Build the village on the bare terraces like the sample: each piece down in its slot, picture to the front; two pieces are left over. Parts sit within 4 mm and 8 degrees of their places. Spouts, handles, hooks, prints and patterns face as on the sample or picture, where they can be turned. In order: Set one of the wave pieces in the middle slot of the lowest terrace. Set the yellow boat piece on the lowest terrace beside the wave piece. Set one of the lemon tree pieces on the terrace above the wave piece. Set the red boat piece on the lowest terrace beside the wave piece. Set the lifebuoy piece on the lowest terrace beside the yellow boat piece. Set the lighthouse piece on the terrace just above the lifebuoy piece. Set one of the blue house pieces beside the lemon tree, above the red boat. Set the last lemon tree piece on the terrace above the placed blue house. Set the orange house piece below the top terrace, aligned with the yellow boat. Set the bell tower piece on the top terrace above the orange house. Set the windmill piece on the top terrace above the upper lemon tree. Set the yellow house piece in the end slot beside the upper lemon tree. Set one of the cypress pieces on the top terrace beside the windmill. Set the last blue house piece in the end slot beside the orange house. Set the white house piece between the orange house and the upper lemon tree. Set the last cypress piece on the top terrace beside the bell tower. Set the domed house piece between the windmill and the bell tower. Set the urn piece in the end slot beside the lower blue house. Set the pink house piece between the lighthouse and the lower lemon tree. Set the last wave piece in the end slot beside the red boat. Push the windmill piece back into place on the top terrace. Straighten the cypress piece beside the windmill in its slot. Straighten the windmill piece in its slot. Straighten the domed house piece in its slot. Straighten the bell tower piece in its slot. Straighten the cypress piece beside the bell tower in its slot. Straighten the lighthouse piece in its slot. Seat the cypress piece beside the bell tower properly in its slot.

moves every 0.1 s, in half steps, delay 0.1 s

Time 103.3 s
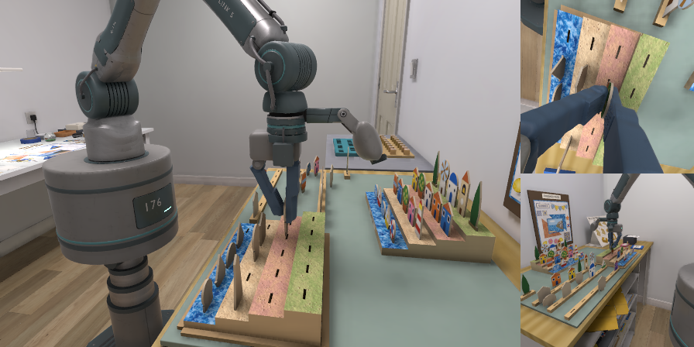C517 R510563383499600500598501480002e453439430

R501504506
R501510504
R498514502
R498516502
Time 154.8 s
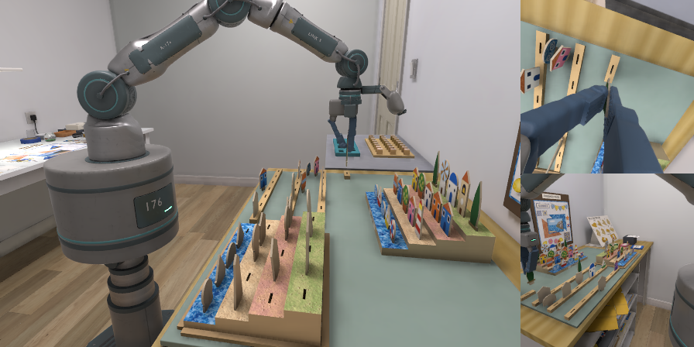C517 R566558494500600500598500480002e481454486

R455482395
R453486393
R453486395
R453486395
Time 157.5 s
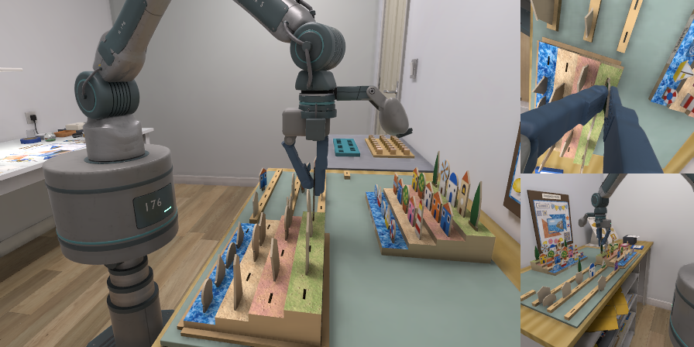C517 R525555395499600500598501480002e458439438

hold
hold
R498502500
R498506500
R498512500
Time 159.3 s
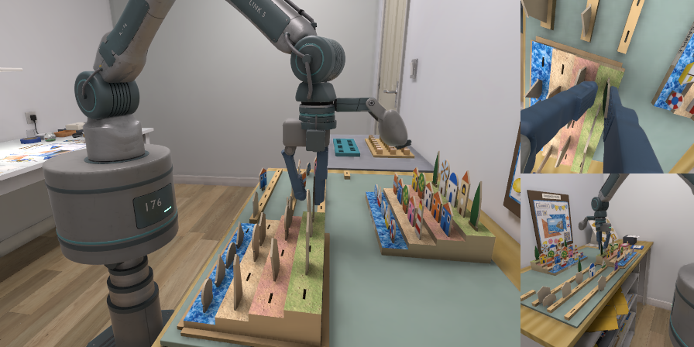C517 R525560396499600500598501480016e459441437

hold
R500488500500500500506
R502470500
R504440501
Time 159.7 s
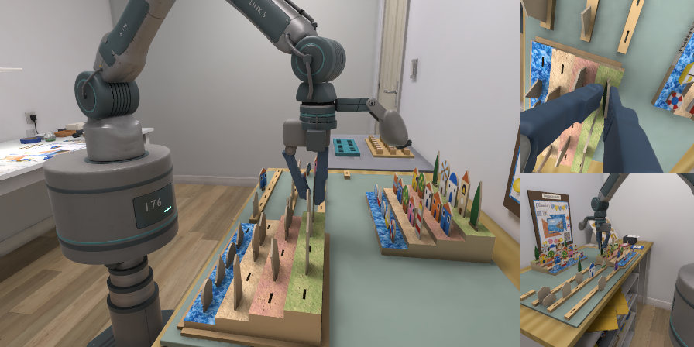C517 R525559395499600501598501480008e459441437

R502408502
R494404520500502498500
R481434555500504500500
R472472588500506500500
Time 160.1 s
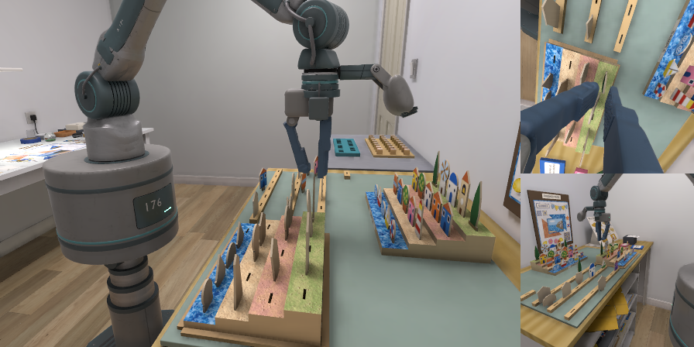C517 R526544396500600500598500480014e454435440

R471500602500508500500
R469512605500510500500
R467518605500510502500
R467520605502510502500
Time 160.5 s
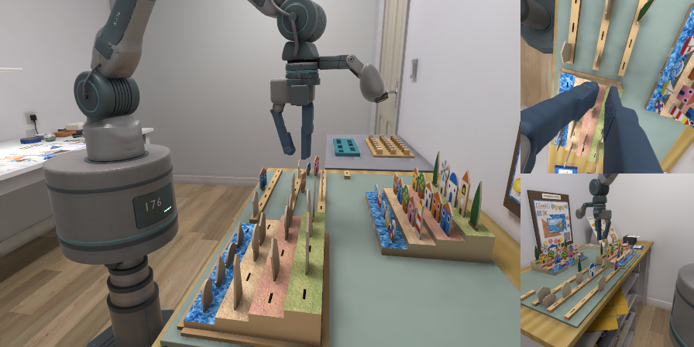C517 R520542415500600500597500474014e448426451

R467520603502510500500
R467520603502510500500
R465520606500510500500
R467520605502512502500
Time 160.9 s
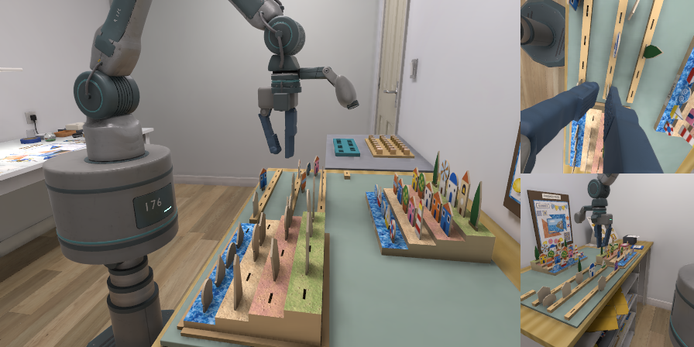C517 R513547436500600500594500467014e444422460

R467520603502510502500
R466522601502510500500
R466526601502508500500
R471528592502508500500
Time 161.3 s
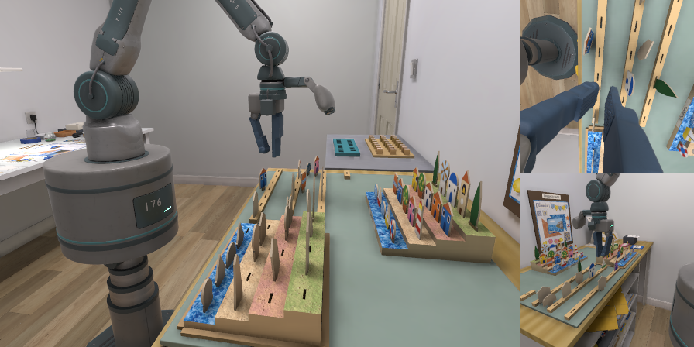C517 R507552457499600500592500460014e442419469

R475532577
R482534551
R489532527502502502500
R496522509
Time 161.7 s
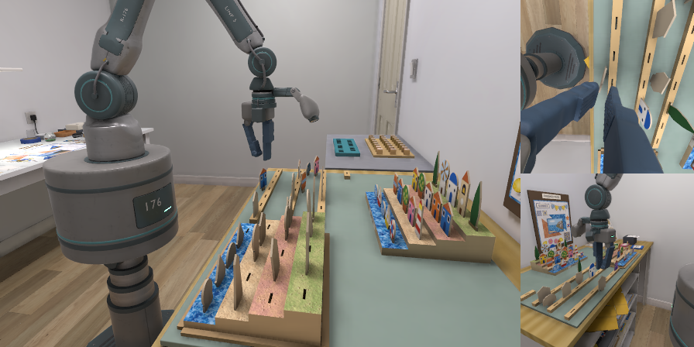C517 R502559473499600499590500457014e443420475

hold
hold
hold
hold
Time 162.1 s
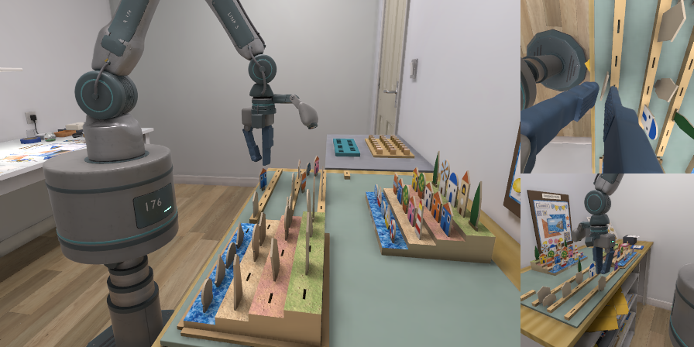C517 R501562474499600500590501456014e445421475

hold
R497498497
hold
hold
hold
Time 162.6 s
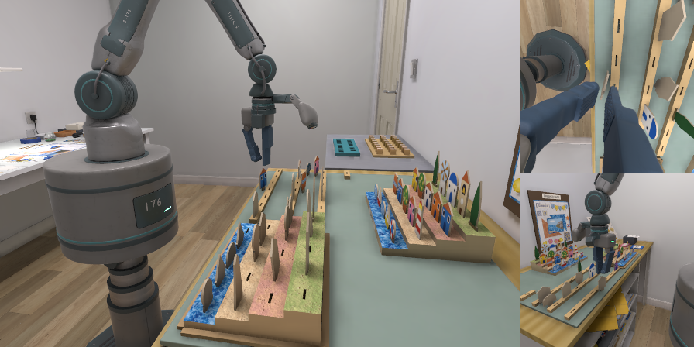C517 R501562474499600500590501456014e445421475

R498508498
R498522498498498498500
R498540498
R498552500
R496556501
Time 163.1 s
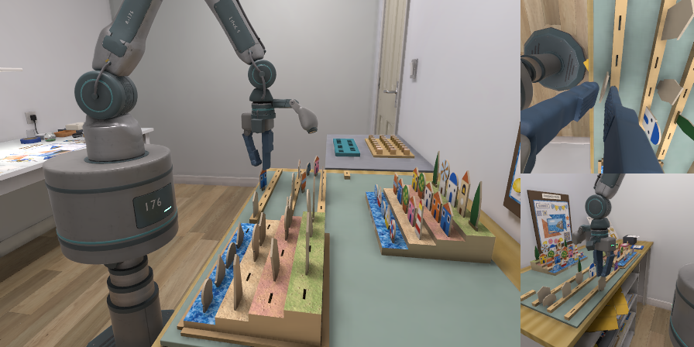C517 R501566474499600499590500457014e449423475

R494550501
R492534502
R492516502
hold
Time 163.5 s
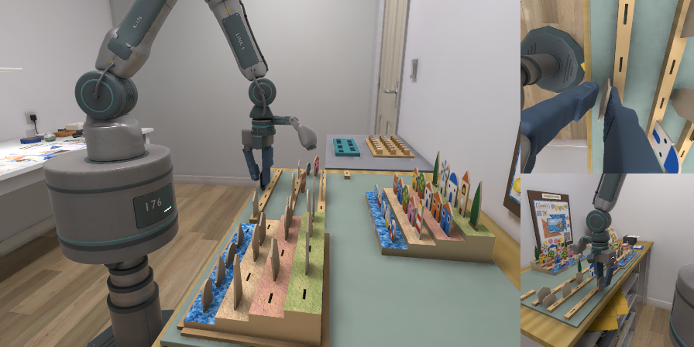C517 R501577474499600499590501457014e457428475

R496498499
R498498498
R498498498500500500486
hold
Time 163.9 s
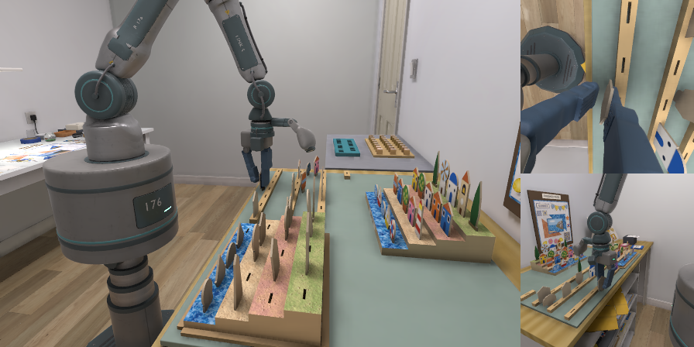C517 R500577474499600499590500457014e457428475

hold
hold
R498492500
R498484500
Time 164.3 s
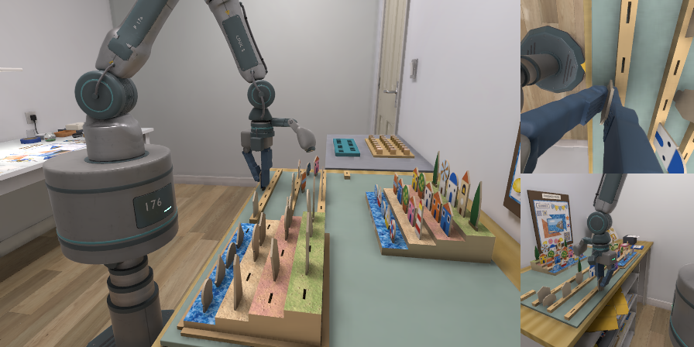C517 R500577474499600499590500457002e457428475

R498472500
R498464498
R498468498
R498482498
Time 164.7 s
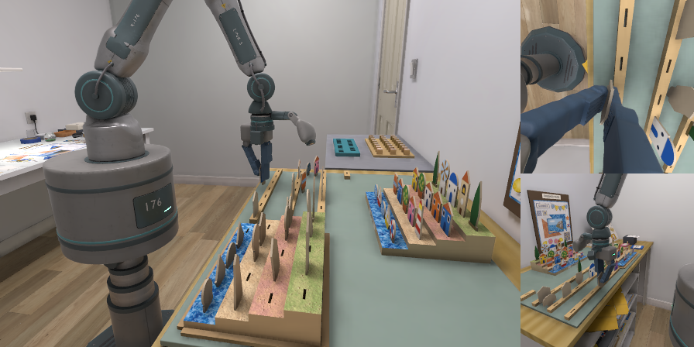C517 R500572474499600499590500457002e454426476

hold
hold
hold
R498480490500494500500
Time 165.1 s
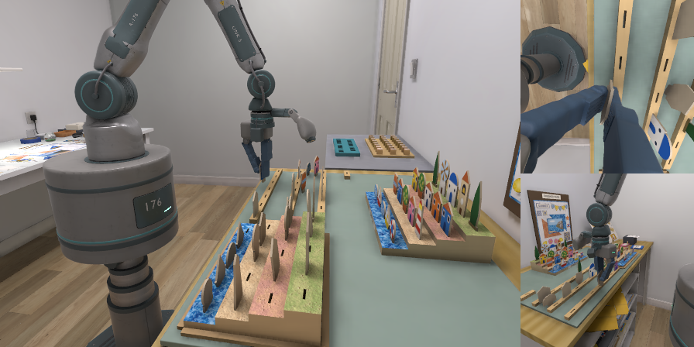C517 R501571474499600499590500457002e452425476

R497462476500486500500
R498452443500472500500
R498454415500460500500
R498458394500450500500
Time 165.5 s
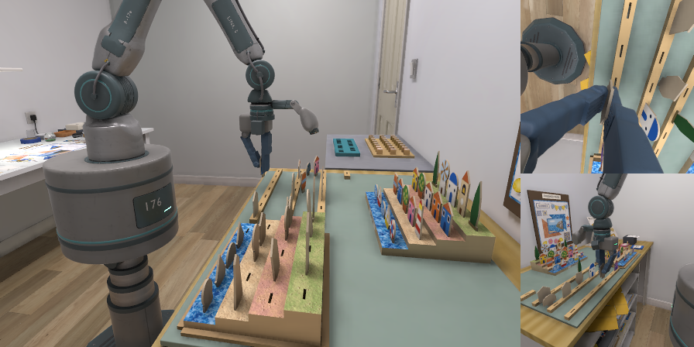C517 R501564467499600499595500470002e448422473

R497462388500444500500
R498464386498438500500
R498464384498434502500
R498464384498430500500
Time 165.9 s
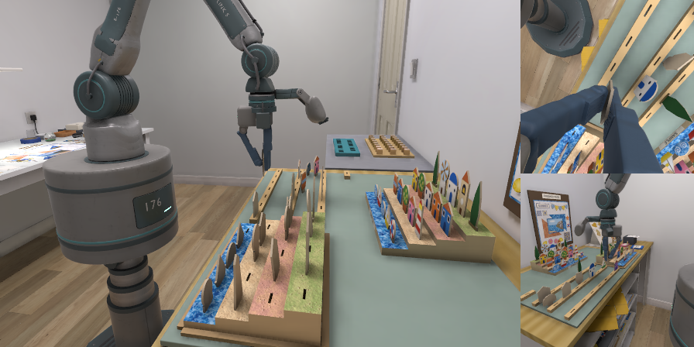C517 R501557444499600500599501510002e442420463

R498464386498428500500
R496464386498426500500
R498464386498422500500
R498464386498420500500
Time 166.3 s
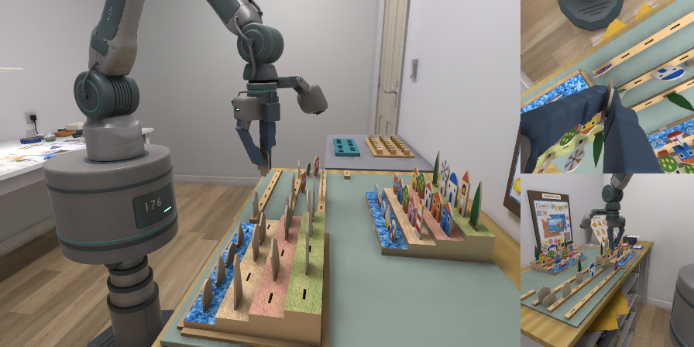C517 R501550421499600500581501558002e440421455

R499464388498420500500
R499464388498420502500
R499464388498418502500
R499464388498418500500
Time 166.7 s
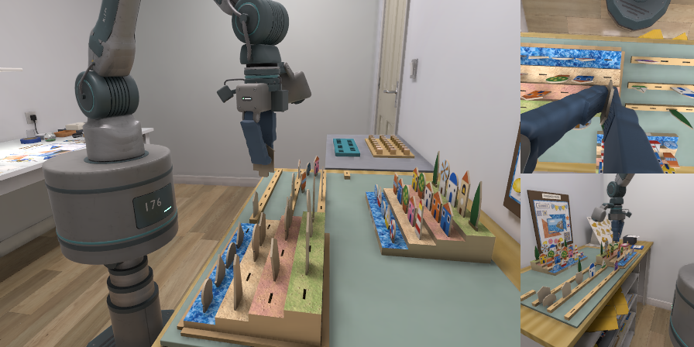C517 R501543397499600500537500593002e439423445

R499464388500418500500
R499464388500420500500
R499464390498420500500
R499464390498422500500
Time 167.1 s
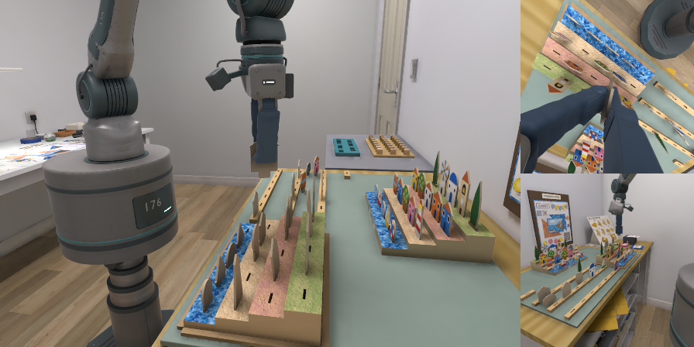C517 R501536374499600501480499598002e440428435

R499466390498424500500
R499474390498428500500
R499492398498430500500
R498536425498434500500
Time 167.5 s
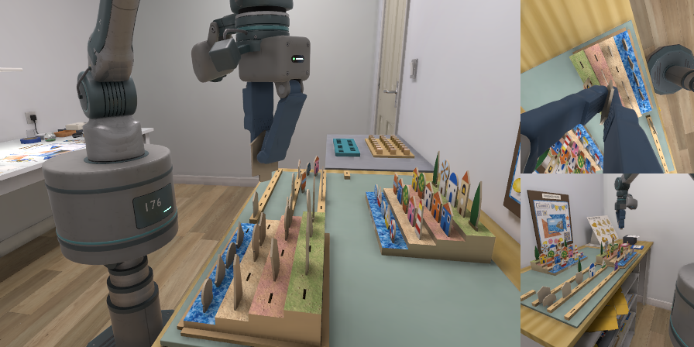C517 R501530351499600501433498575002e443438422

R500582453500436500500
R501610477500442498500
R500614490498448498500
R498604498498458498500
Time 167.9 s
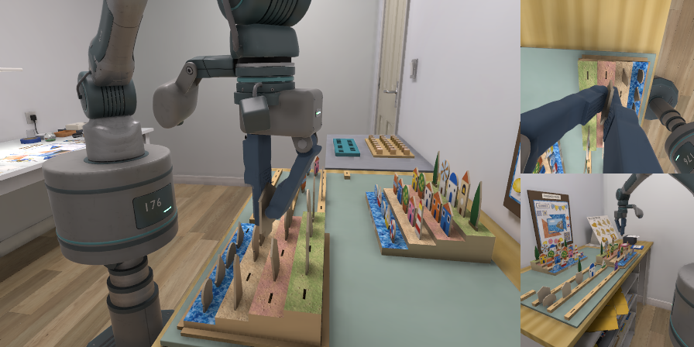C517 R502544342499600502410498543002e446450412

R498586502498468500500
R498562502500482500500
R501540504
R498518502
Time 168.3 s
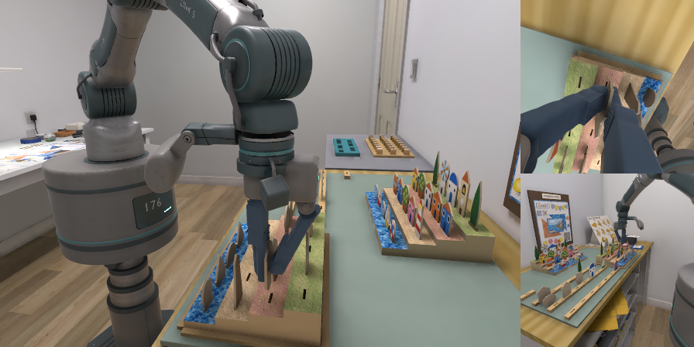C517 R502564341499600502402499520002e449457408

hold
R498496502
hold
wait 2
R501496504
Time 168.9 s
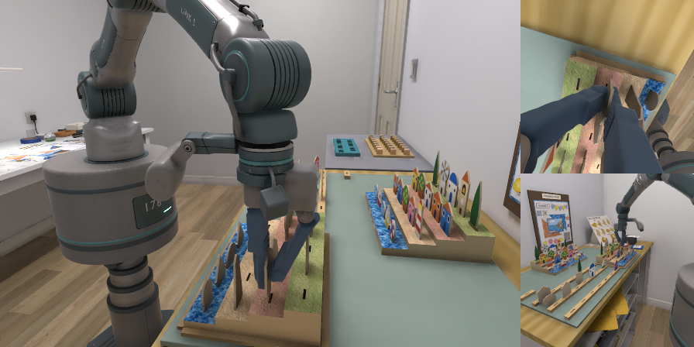C517 R501565341499600502402499521002e450458407

R499496506
R499496506
hold
hold
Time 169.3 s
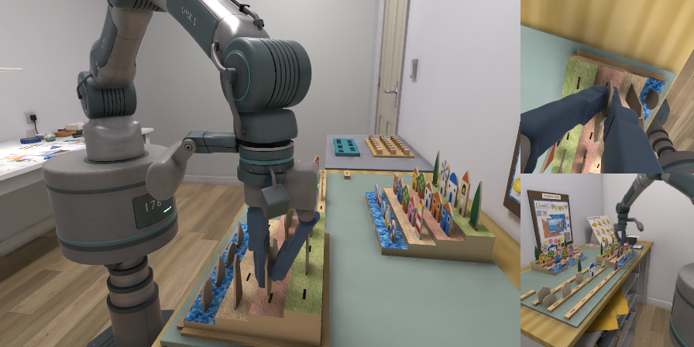C517 R502565342499600502402499521002e450458408

R500502502
R500508502
R500512502
R500514502
R498514502
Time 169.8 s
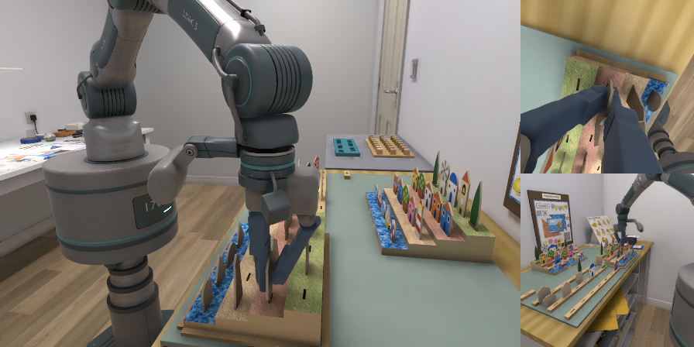C517 R502567341499600502402499521002e450459407

R498514502
R498508502
hold
hold
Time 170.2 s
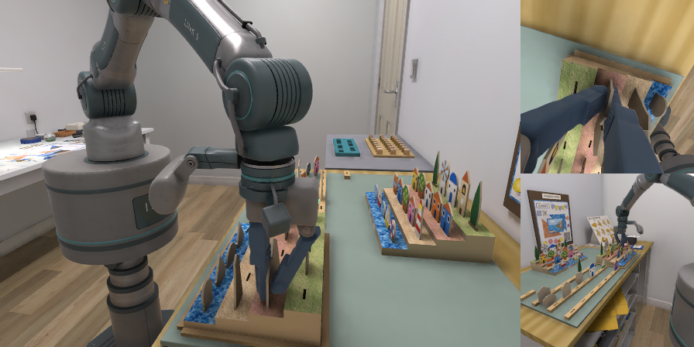C517 R502570341499600502402499521002e451460406

R499498504500500500510
R499496504500500500508
hold
R498496502
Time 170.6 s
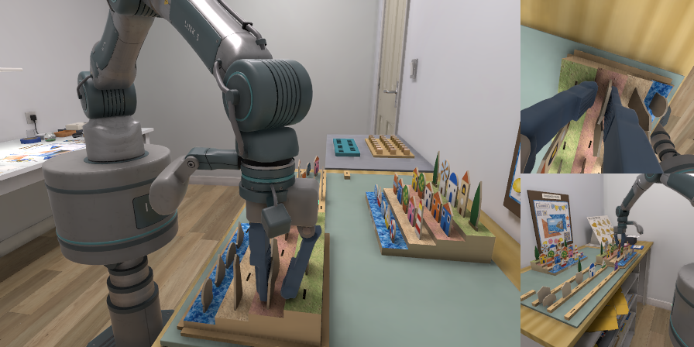C517 R502570342499600502402499521016e451460407

R498494502
R495480503
R493458504
R493422504
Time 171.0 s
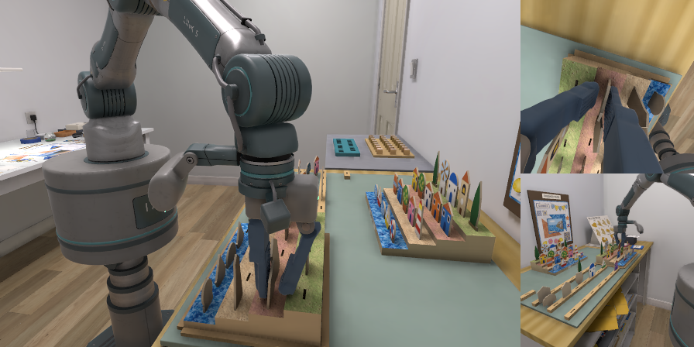C517 R501568342499600502402499521014e450459407

R497394507
R504392530
R509416560
R515448589
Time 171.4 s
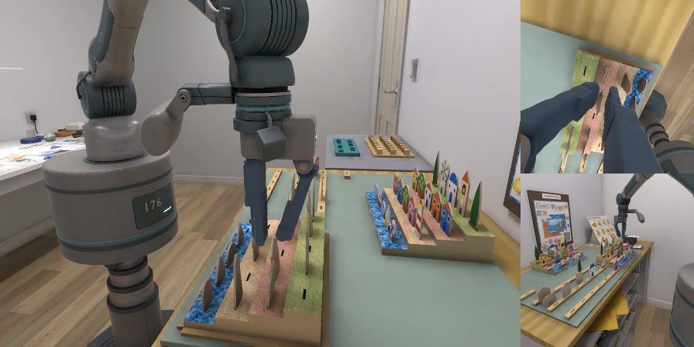C517 R501549345499600501402499521014e447450412

R518474605
R520494614
R521502616500500500500
R521504616
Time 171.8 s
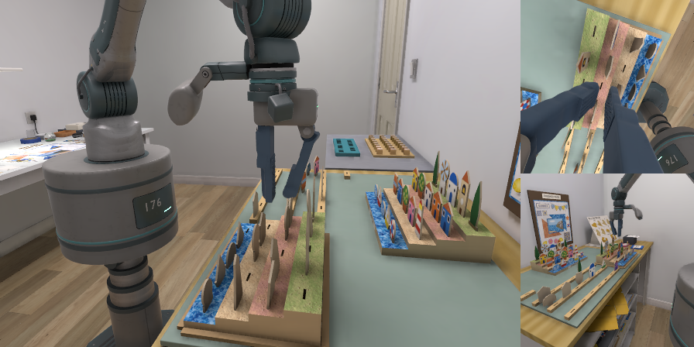C517 R505545366499600501402499521014e446438424

R520504614
R520506614
R521506616
R521506616
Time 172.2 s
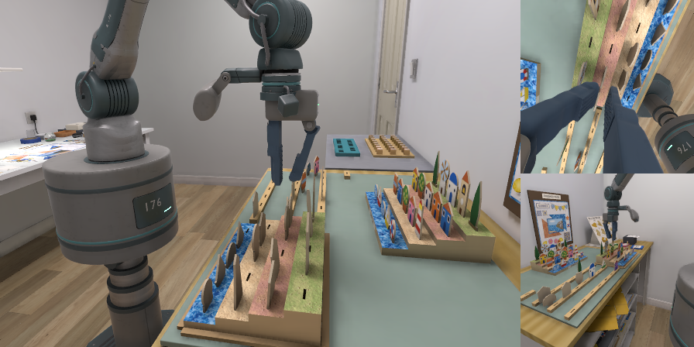C517 R509547389499600500402499521014e446431436

R519506617
R518506615
R520506614
R520506614
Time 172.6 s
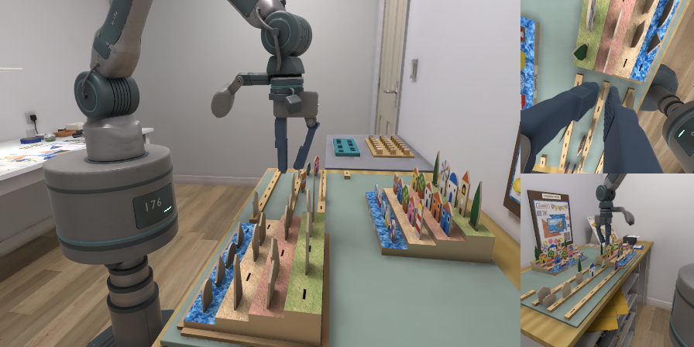C517 R513548409499600500402499521014e447427447

R520506614
R518506615
R518506615
R518506615
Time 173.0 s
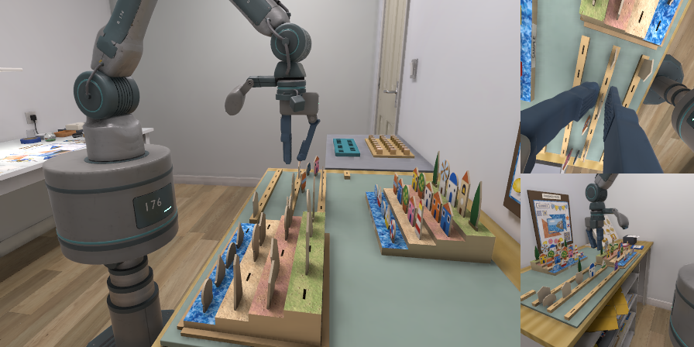C517 R517550436499600500402499521014e449425458

R520506612
R520506612
R520506614
R518506615
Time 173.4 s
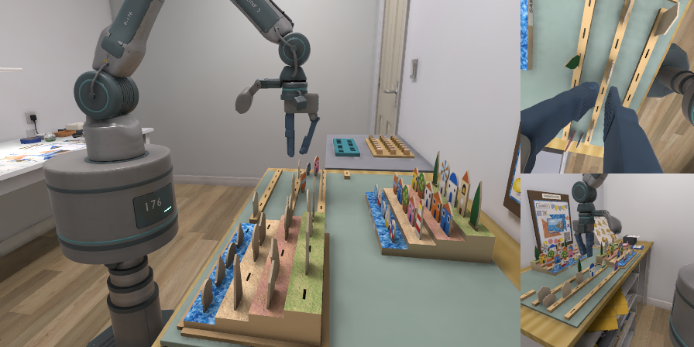C517 R521552459499600500402499521014e451425468

R520506612
R519510610
R517512609
R514520595
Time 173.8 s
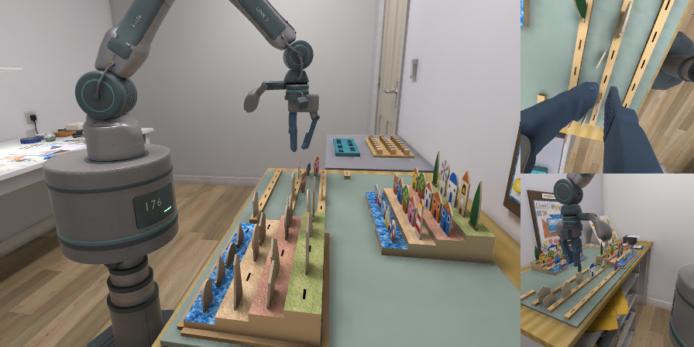C517 R525554482499600500402499521014e454426478

R512524575
R508528545
R502526520
R497516505
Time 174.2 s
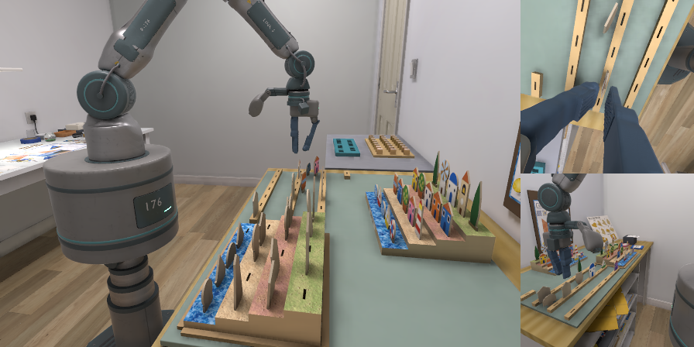C517 R528559495498600500402499521014e459430485

hold
hold
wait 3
R497498497
R497498495
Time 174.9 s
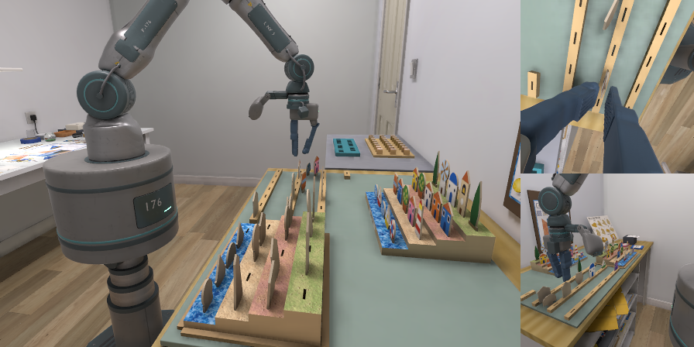C517 R528561496499600500402499521014e460431486

hold
hold
hold
R498508498
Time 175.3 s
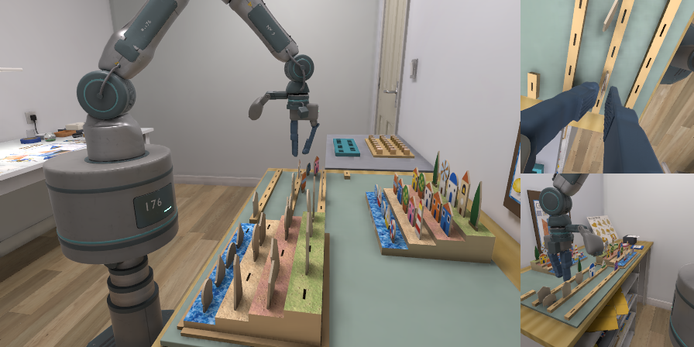C517 R528561495499600500402499521014e460431485

R498522498500500498500
R498536498
R498542500
R500546500
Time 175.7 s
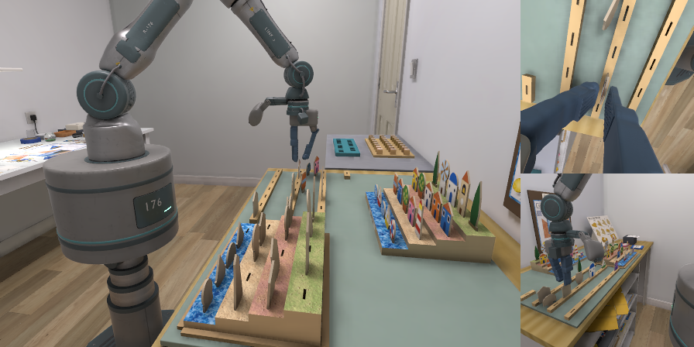C517 R528567495499600500402499521014e462433486

R502542500
R502528498
R502514498
hold
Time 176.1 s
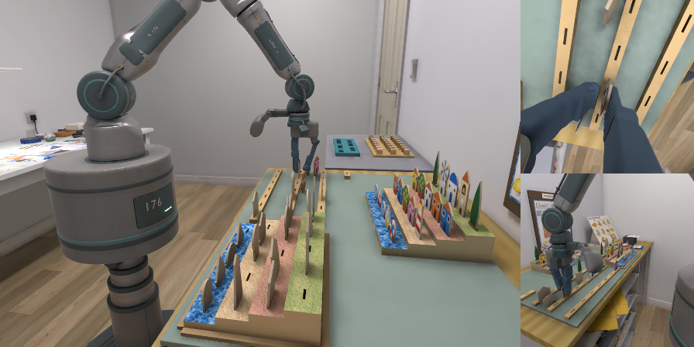C517 R528575495499600500402499521014e467438486

hold
hold
R498496500500500500486
hold
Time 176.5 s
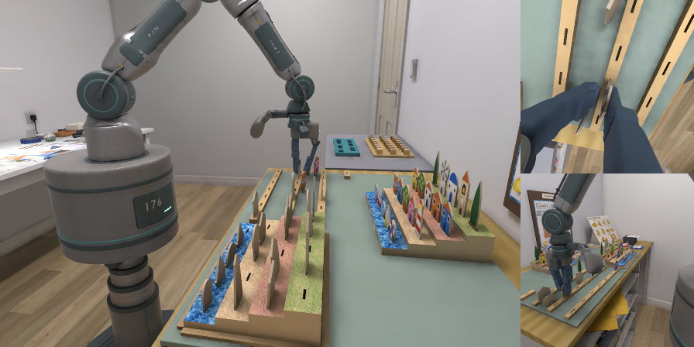C517 R529575495499600500402499521014e468438486

hold
R498498498
R498492498
R498482498
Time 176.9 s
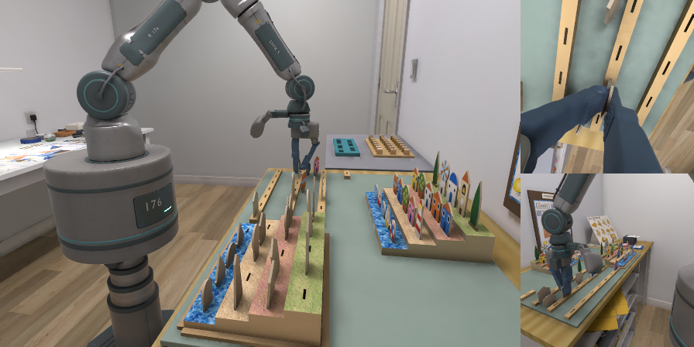C517 R529575495499600500402499521002e468438486

R498472498
R498464498
R496468499
R498480500
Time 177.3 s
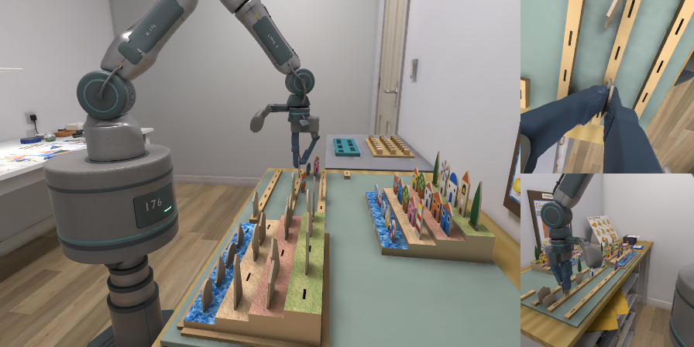C517 R529570495499600500402499521002e465436486

R498494500
hold
hold
hold
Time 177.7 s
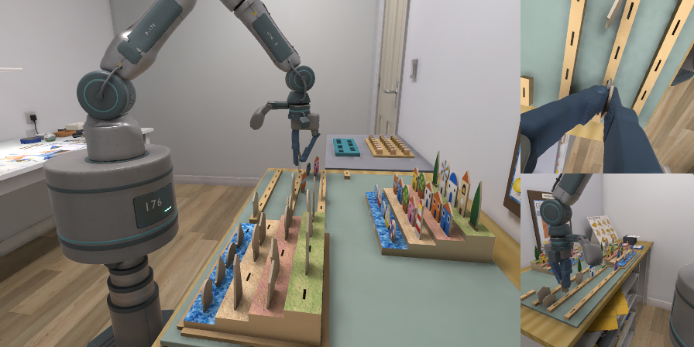C517 R529569495499600500402499521002e464435486

R496480491500506500500
R493462477500512500500
R489452447500524500500
R485454419500536500500
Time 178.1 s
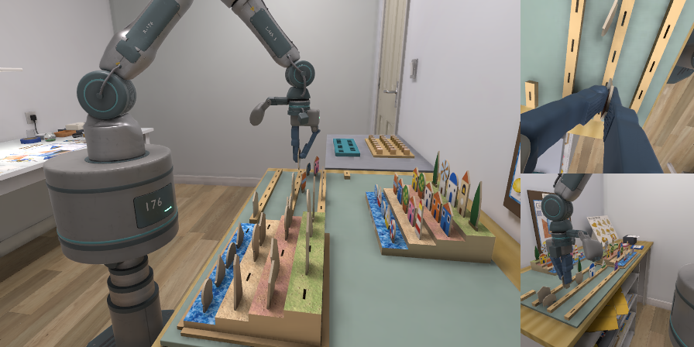C517 R528564492499600500403499526002e462433485

R481460400500548500500
R479462392500554500500
R479464390498558500500
R479464390498560502500
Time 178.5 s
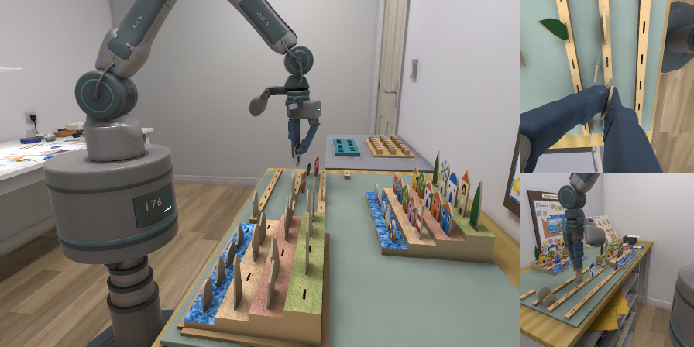C517 R525556472500600501418499557002e456428475

R479464392498564502500
R479464390498566500500
R479464390498570500500
R479464390498572500500
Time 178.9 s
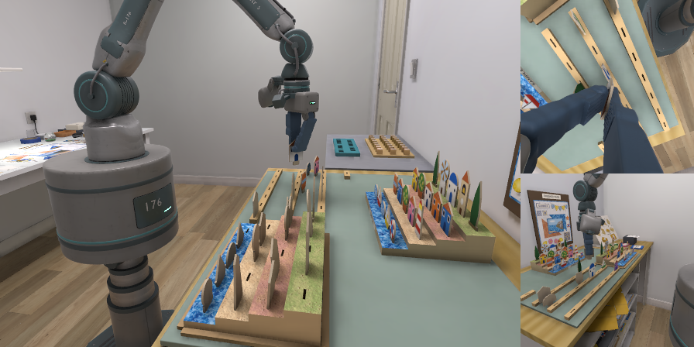C517 R521549450499600501452499588002e451425466

R481464392498572500500
R479464392498574500500
R479464392498574500500
R479464392498576500500
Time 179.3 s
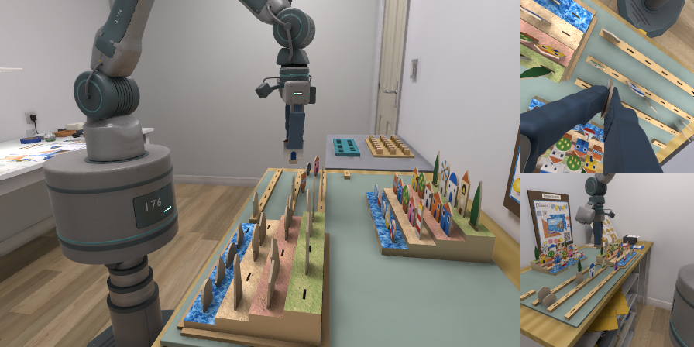C517 R518543428499600501503499600002e446424457

R479464392498576500500
R479464392498574500500
R479464392498574500500
R479464392498574500500
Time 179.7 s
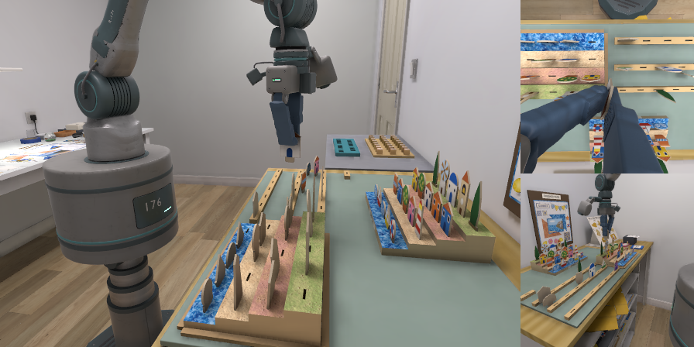C517 R514536405499600501554499584002e444424449

R479464392498572500500
R479466394498568500500
R480480396498566500500
R482502404498564500500
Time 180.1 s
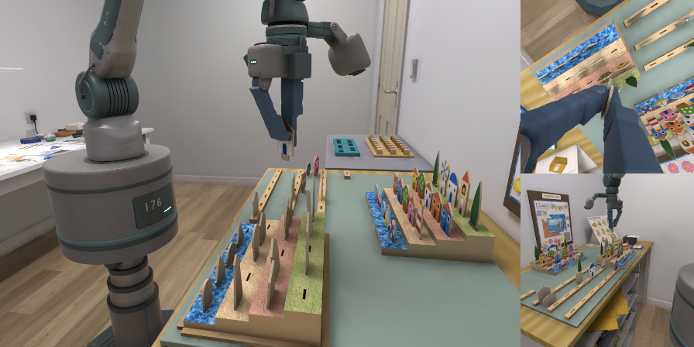C517 R510529383499600502588500547002e443428439

R487546431498562500500
R493586459498558500500
R496608482496554501500
R498610492496548499500
